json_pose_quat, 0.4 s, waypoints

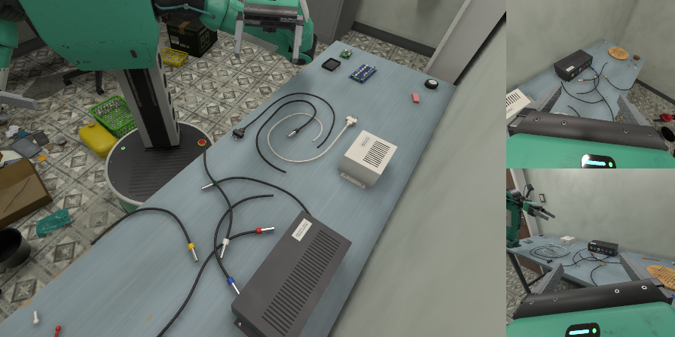R 541 -69 244, 30 95 -7, 94 -28 20, 110. L 432 425 289, 84 -20 -50, -23 -97 0, 110. Camera 963 318 602, -59 10 -80, 13 99 3
{"right": {"position": [0.541, -0.069, 0.244], "rotation": [0.346, -0.545, -0.489, -0.587], "gripper": 0.110}, "left": {"position": [0.432, 0.425, 0.289], "rotation": [0.058, 0.859, -0.101, 0.498], "gripper": 0.110}}

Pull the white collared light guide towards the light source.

{"right": {"rotation": [0.346, -0.544, -0.489, -0.587]}, "left": {"position": [0.552, 0.330, 0.259], "rotation": [0.178, 0.865, -0.117, 0.455]}}
